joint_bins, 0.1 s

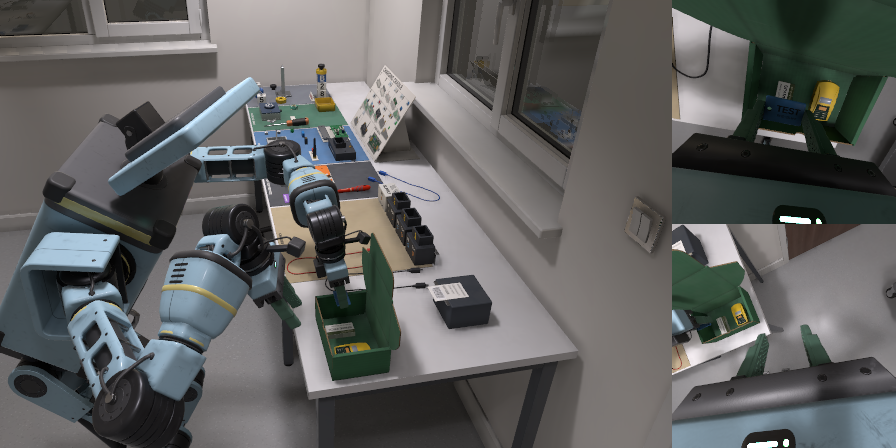R joints 118 64 -50 129 86 -107 61, 453 -300 1063, 47 1 -88, -1 -100 -1, 46. L joints 124 7 -93 83 82 -87 86, 552 -17 873, 18 4 -98, 17 -99 0, 53. Torso joints 348. Base. Camera 498 -1103 1746, 3 85 -53, 100 -3 1

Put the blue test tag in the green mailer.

128 128 128 128 128 128 128 107 127 127 127 126 127 129 128 112 128 128 128 128
